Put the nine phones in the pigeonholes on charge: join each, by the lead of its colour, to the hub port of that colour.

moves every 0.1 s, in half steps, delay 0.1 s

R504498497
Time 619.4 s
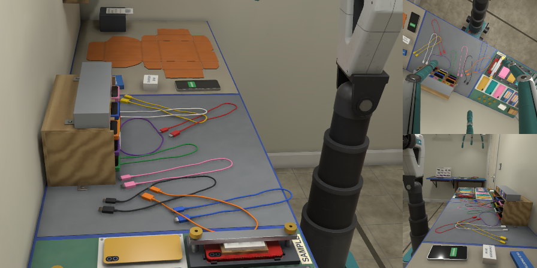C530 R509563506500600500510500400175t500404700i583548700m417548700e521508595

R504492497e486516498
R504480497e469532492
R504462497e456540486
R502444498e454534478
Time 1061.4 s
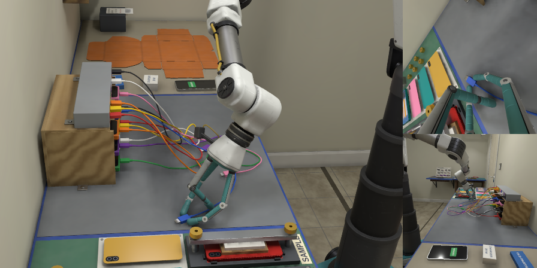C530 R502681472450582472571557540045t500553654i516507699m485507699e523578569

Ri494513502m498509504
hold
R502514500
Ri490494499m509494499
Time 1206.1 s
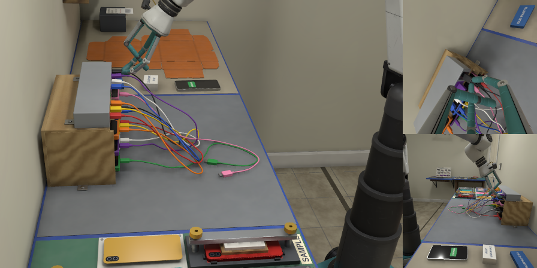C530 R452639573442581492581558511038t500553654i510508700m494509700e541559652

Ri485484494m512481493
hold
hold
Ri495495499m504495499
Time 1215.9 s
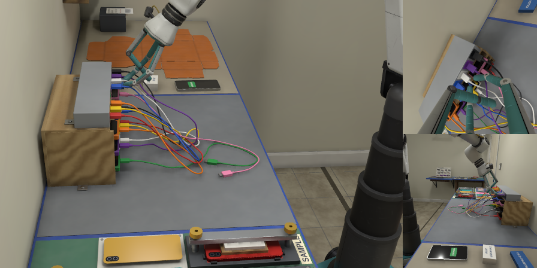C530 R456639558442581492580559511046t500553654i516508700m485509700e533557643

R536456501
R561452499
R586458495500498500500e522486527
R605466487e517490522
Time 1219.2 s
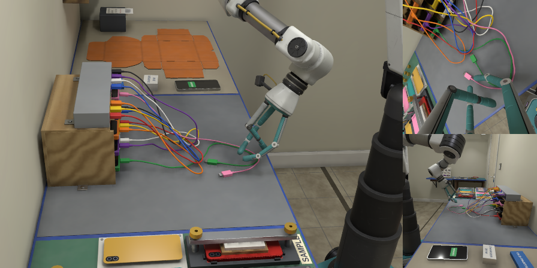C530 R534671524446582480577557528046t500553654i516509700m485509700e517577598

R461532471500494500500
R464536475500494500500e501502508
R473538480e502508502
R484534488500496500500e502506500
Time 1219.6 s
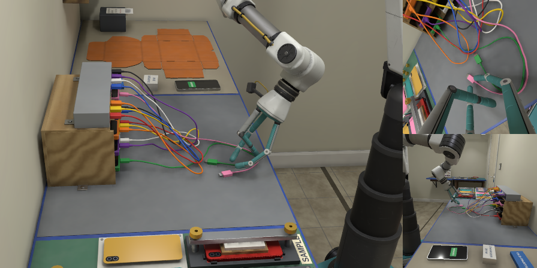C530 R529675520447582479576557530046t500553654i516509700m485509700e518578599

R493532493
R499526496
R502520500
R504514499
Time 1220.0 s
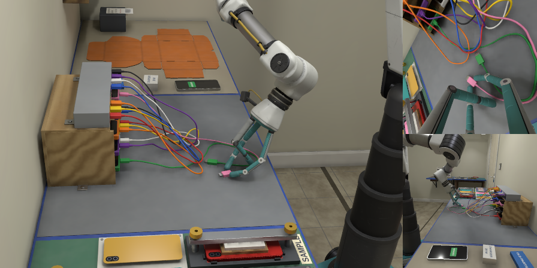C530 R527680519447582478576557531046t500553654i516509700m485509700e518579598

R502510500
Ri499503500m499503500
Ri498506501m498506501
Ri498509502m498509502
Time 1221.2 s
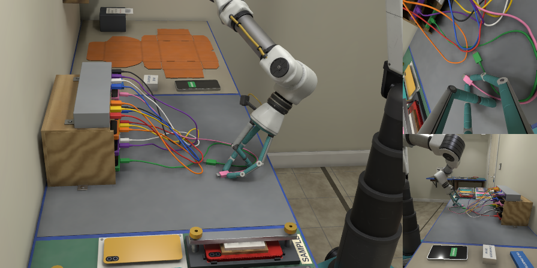C530 R527683519447582478576557531038t500553654i512500698m488499698e518581597

Ri483501495
hold
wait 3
R504492501
R504484501
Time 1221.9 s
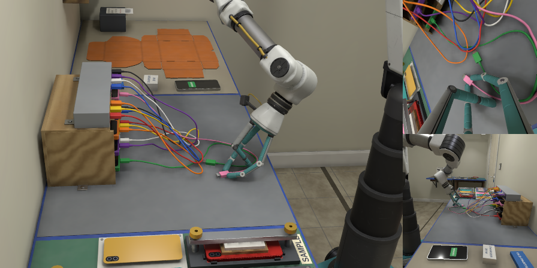C530 R527683519447582478576558531038t500553654i512500698m488500698e518581597

R504470501500502500500
R502458500
R502446502500504500500
R501436506500506500500e495462519
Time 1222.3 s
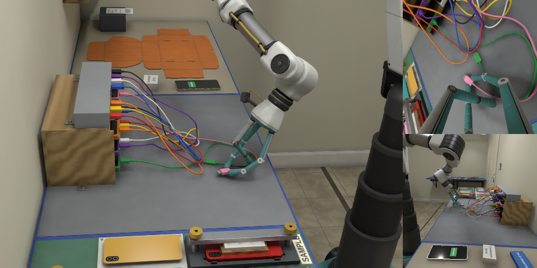C530 R527680519447582478576557531039t500553654i512502698m488502698e518579598

R498426514500508500500e497456523
R497420521500508500500e497448533
R494416531500510502500
R491414538500512502500
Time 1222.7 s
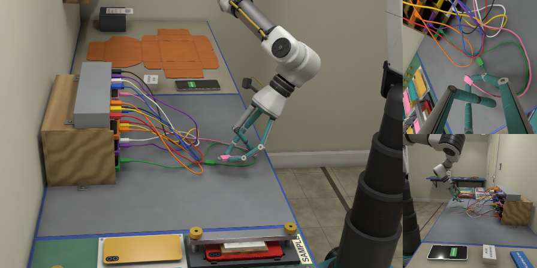C530 R526668521446582480577557528039t500553654i512502698m488502698e517571602

R488412544500514502500
R487412546500514500500
R481414551500514500500e517446572
R476416554502512500500
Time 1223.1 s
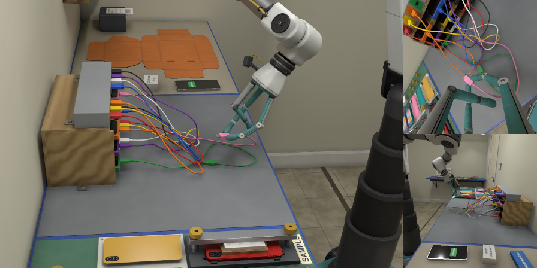C530 R524657527445582483578558523039t500553654i512502698m488502698e518566608

R466422560502514500500
R461426562502514500500
R453430567500514500500
R447434568500512500500
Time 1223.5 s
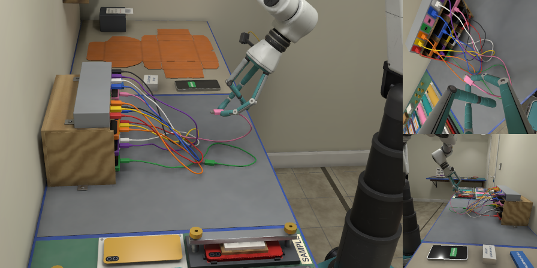C530 R520645536444582487580557518039t500553654i512502698m488502698e521559620

R436438562500512500500e554474607
R427444551500510502500
R414454533500508502500
R406464518
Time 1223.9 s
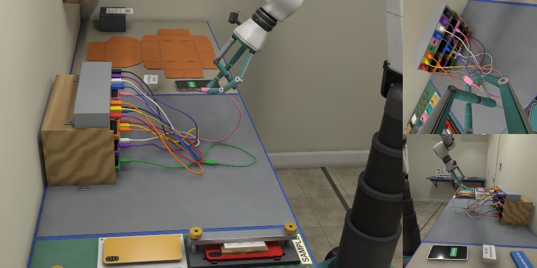C530 R511636546444582490581557513039t500553654i512502698m488502698e528554635

R399474501
R398482493
R399490486
R405498484e497496494
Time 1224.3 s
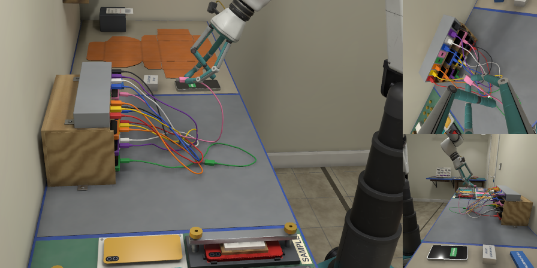C530 R494631548443582492581557511039t500553654i512502698m488502698e532554640

R411506483
R416512482
R421516483
R427522482
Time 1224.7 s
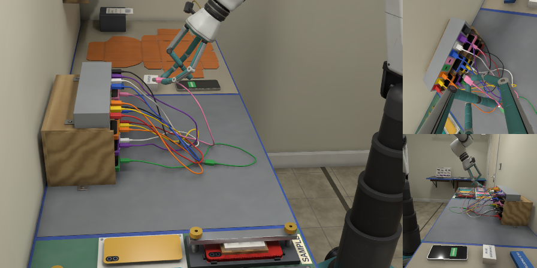C530 R481632546443582492581557511039t500553654i512502698m488502698e530553638

R431528486500500500500
R435528485
R442524488501500496500
R448518489501500494500
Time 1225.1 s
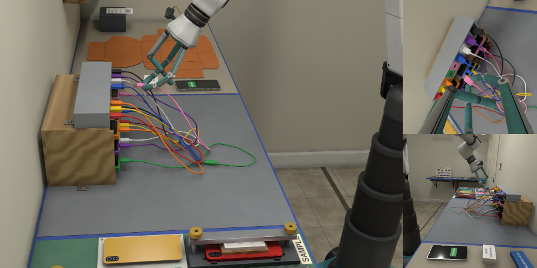C530 R470636544443582492581557511039t500553654i512502698m488502698e528555634

R458508492503500493500
R467504493503500493500
R477500493
R485498496501500496500
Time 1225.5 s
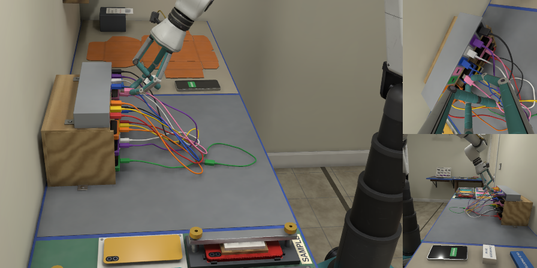C530 R462639543447584493583554512039t500553654i512502698m488502698e525555630

R492498497
hold
hold
hold
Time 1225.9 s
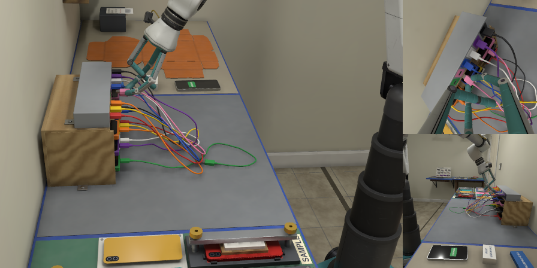C530 R460639542448585494584552512039t500553654i512502698m488502698e525555629

hold
R500496498502500502500
R495496497
R492496497
R489496496502500502500
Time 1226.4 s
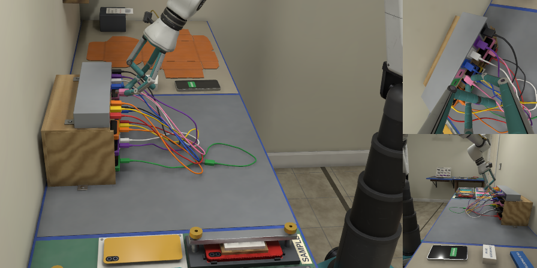C530 R460639542448585494584553513039t500553654i512502698m488502698e525555628

R492498497
R493498497
R496498499
R496496499
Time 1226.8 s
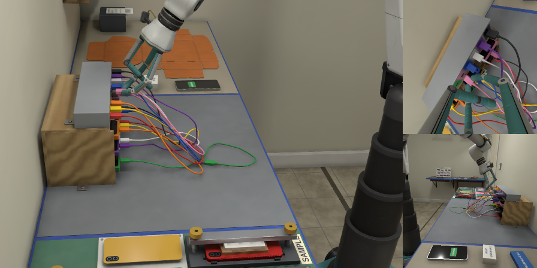C530 R458639542447585495584553513039t500553654i512502698m488502698e524555627

R496496499
R496496499e500498500
R493496497e500498500
R492496497e500494498
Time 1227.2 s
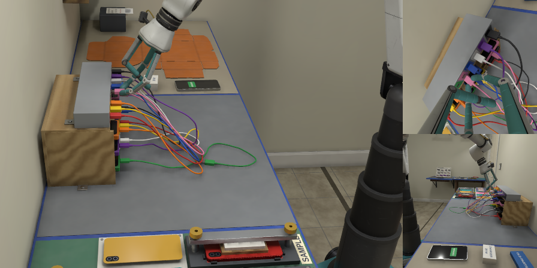C530 R457639542447585495584553513039t500553654i512503698m488503698e524555627

R492496497
R490498497
hold
hold
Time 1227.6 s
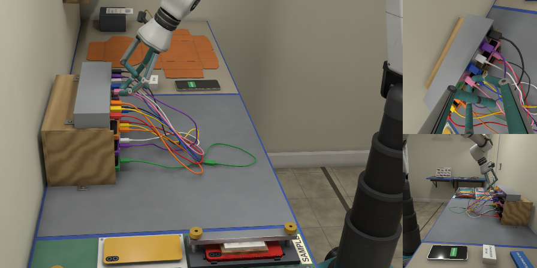C530 R456639542447585495584553513040t500553654i512505698m488505698e524555626

hold
hold
R496496499
R494496499
R492494499
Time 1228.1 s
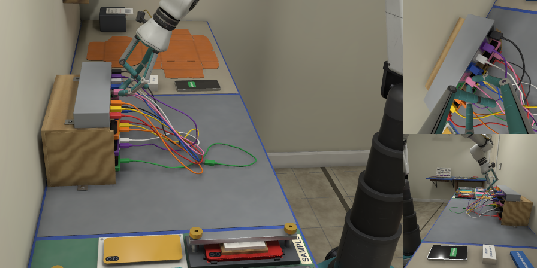C530 R456639542448585495584553513040t500553654i512506698m488506698e524554626

R490494499
R490494499
R488496498
hold
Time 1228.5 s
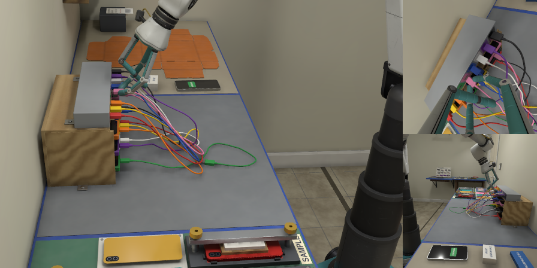C530 R455638542448585495584552513041t500553654i512508698m487507699e524554626

hold
hold
hold
R492498501
hold
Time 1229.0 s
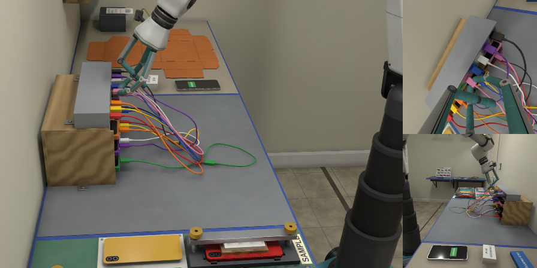C530 R455638541448585495584552513042t500553654i512508699m488508699e524554625

R490498499
R488496500
hold
R488498500
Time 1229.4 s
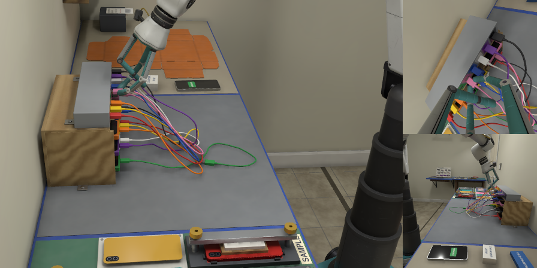C530 R454638542448585495584552513042t500553654i512509699m487509699e524554625

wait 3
R494500499
R496500501
R498500500
R500500500
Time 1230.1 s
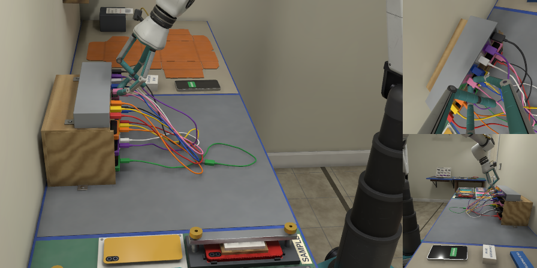C530 R454638542448585495584552513043t500553654i512509699m487509699e524554625

hold
hold
hold
Ri505503500m495503500
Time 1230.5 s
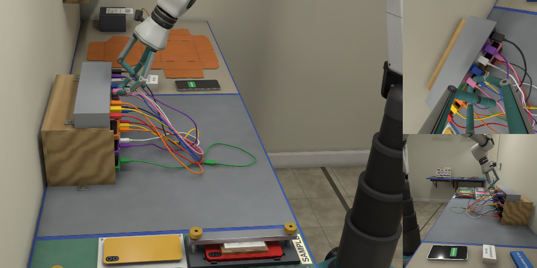C530 R454638542448585495584552513042t500553654i512508699m487508698e524554626

Ri509505500m491505500
Ri511507500m489507500
Ri513505501m495503500
R505498503i515504503m502499500
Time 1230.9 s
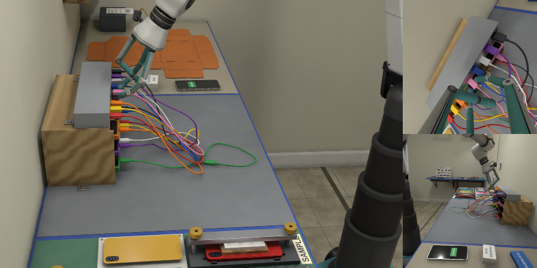C530 R453638541447585495584553513052t500553654i514512697m478514698e524554625

Ri515502504m506497500
Ri512499504m505497500
Ri509496504
Ri507495504
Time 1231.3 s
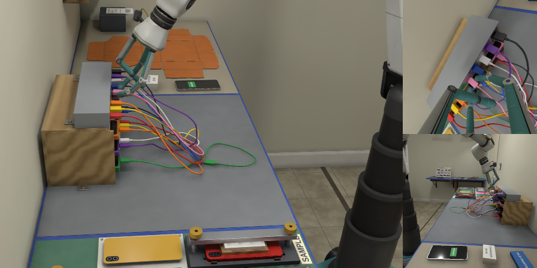C530 R454638541447585495584553513049t500553654i517511698m483511698e524554625

hold
Ri507497502
Ri508499500
Ri509501499
Ri510504498
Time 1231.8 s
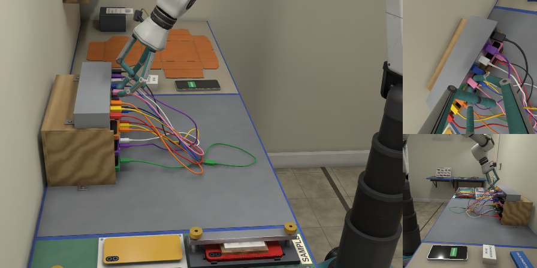C530 R454638541447585495584553513047t500553654i515508699m483511698e524555626

Ri510506498
R503490504i511507500
R505484503i511508503
R507478503i509505504
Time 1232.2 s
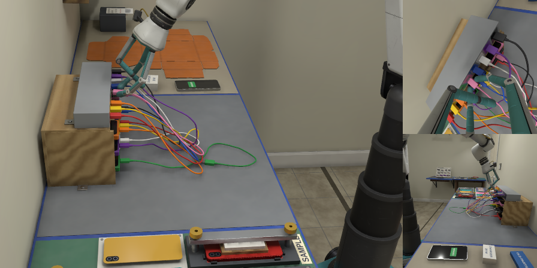C530 R453638541447585495584553513049t500553654i516513696m483511698e524554626

R509478505i504499504
R514484502i496494503
R520490501i492492502
R526498500498500502500i495497500
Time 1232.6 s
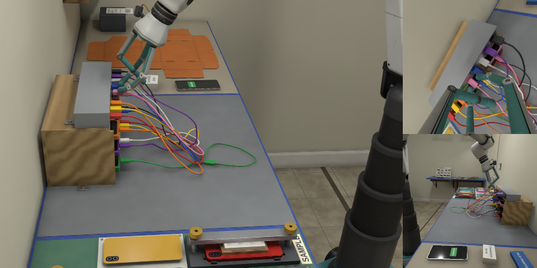C530 R455636542447585495584553513048t500553654i517509701m483511698e524554627

R528504500497500507500i499501499m500499501
R524512500495500509500i502502499
R520518499493500509500
R512520500
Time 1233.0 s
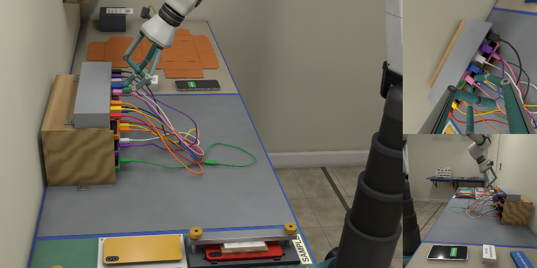C530 R457636542445583494582556512048t500553654i516510700m483510699e525554628

R508518499
hold
R504504499
hold
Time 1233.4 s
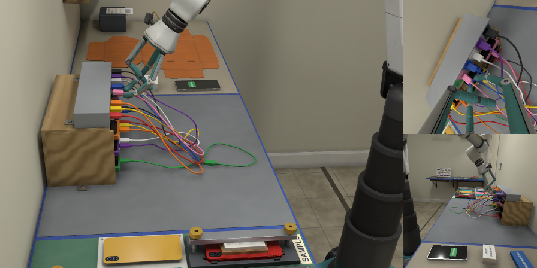C530 R458639542443582492581557511048t500553654i517510700m483510699e525556630

hold
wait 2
Ri488493499m511493500
hold
Ri491495500
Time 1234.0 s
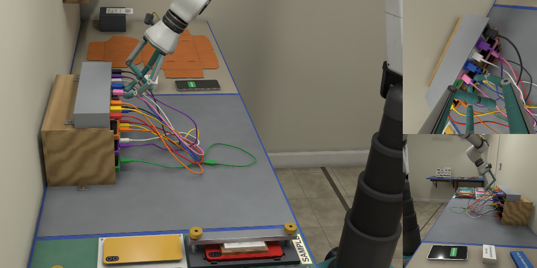C530 R458640542443582492581557511044t500553654i514508700m486508700e525556630

Ri494497500m508495499
Ri491495499m512494498
Ri488494497m515492496
Ri487492495m516491494
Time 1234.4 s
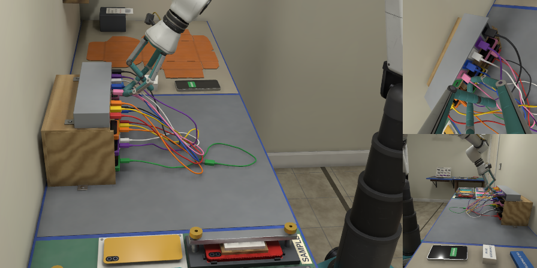C530 R459640542443582492581557511035t500553654i508505701m492505701e525556630

Ri484491493m516490492
Ri484492492m514491492
hold
hold
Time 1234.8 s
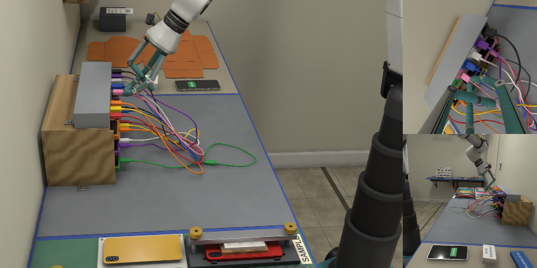C530 R459640542444582492581557511033t500553654i508503701m492503700e525556630

hold
R496494499500500498500
R494492499501500492500
R492490499502500488500
R492488497502500486500
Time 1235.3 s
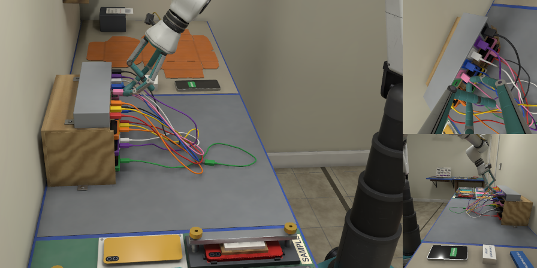C530 R459640542445583492582556511033t500553654i508503700m492503700e525556630

R490488497
R490490497
R488490498
R485492496
